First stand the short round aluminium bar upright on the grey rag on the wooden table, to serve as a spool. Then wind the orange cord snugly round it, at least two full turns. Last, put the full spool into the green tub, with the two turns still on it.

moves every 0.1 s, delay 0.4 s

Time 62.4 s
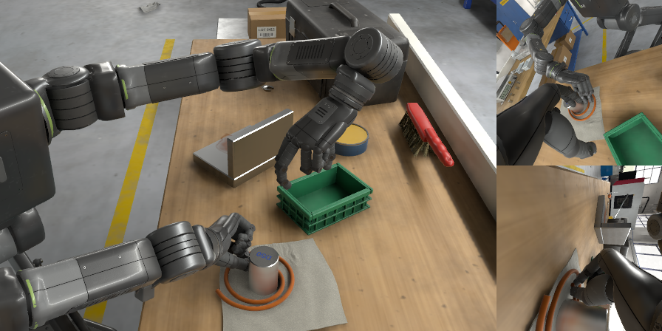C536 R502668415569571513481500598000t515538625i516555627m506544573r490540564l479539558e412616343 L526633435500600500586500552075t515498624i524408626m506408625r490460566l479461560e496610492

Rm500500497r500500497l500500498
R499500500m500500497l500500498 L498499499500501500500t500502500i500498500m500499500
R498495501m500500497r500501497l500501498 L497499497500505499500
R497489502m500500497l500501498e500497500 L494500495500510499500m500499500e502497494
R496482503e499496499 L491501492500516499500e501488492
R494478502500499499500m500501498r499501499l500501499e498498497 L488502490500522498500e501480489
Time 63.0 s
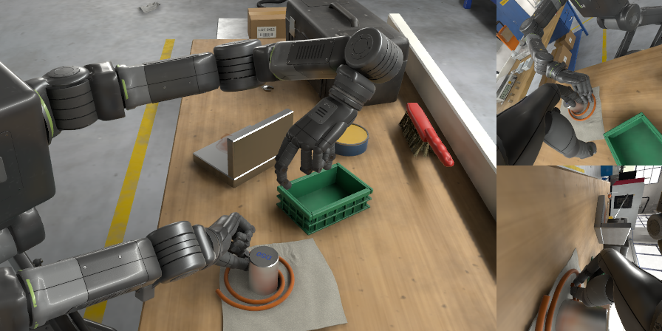C536 R502668415569571513481500598000t515539625i517555627m506544567r490540559l479540554e412616343 L526633435500600500586500552075t515498624i524408626m506408625r490460566l479461560e496610492

R490477499501496498500e495502493 L486502488500526497500e501475486
R487480493501492498500r500502499e493509489 L485503486500529498500e500475483
R486487486502488496500e491518487 L485503485500530498500e500475481
R487494481503485495500e490521487 L486503486500530498500e499477480
R486498479503483494500 L486503486499530498500e498478480
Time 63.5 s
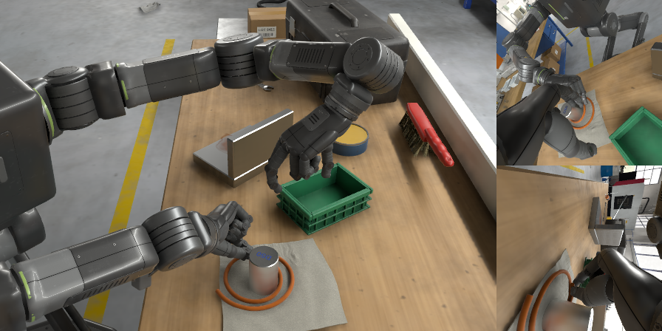C536 R501661416570570514480500598000t515539625i517555627m506545563r490541557l478541551e412614342 L523634431502600500596498529078t515500624i524407626m506407625r490460566l479461560e497605489

R486499478503482494500 L485504486499530498500e499484480
R486499478503481494500 L485505486499530498500e499487480
R487499478503482494500 L486506485498530500500e499491481
R487499481503484495500 L487506484496530502500e499493482
R489499484502486495500 L487507483495529503500e500496482
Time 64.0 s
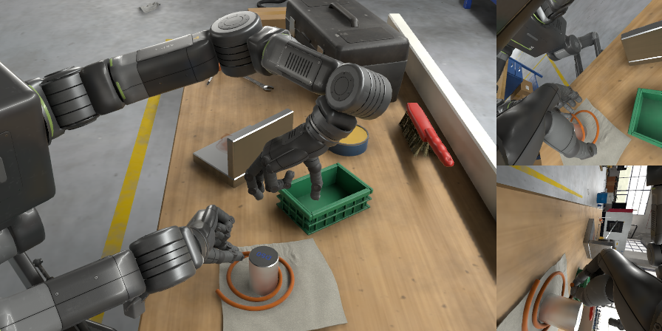C536 R494657409569564532458499591000t515539625i517555627m506545563r490543556l478541551e407621335 L517637424505600497598494479078t515500624i524407626m506407625r490460566l479461560e496593480

R493500490 L487510483494529505500e501500481
R497499496500497499500 L488511482493528506500e501501481
L490511483493526507500
R499498500500500500500 L492509484494523507500
L493507487495517506500
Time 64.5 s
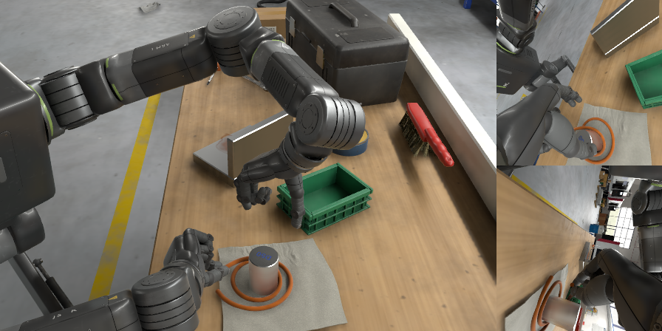C536 R489657400563556554435500576000t515539625i517555627m506545563r490543556l478541551e404629333 L510640416500599490575493434078t515500624i524407626m506407625r490460566l479461560e496589471

L494505491496511505500
L496502496498506502500
hold
hold
L499504499t500497500i500503500m500502500
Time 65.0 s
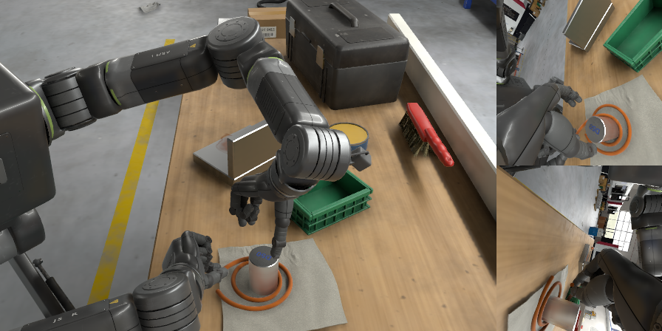C536 R488657400562556555434500575000t515539625i517555627m506545563r490543556l478541551e404629333 L506645408484597483546492411078t515500624i524407626m506407625r490460566l479461560e496591464

L500510499t500494501i500501500
L500516499t500498500i500501500
L500517499i500501500
L500517499
L500517499
